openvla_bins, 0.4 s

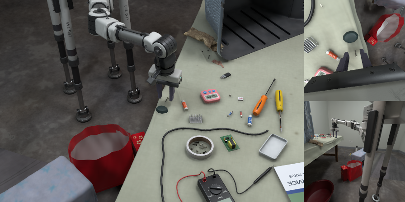R 51 -19 1532, 4 73 68, -93 -23 29, 34. Camera 1736, -4 -74 -67

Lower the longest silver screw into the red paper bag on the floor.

128 129 131 128 132 132 41
